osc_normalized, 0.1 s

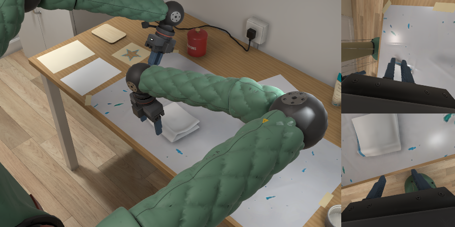R 641 180 121, 12 -1 -99, -8 -100 0, 70. L 829 377 143, -50 0 -86, 86 0 -50, 17. Camera 36 -527 1070, 50 51 -70, 71 -70 0

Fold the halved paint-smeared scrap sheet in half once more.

[0.000, 0.000, 0.000, 0.000, 0.000, 0.000, -0.27, -0.058, 0.048, 0.001, -0.071, -0.066, 0.016, -0.03]
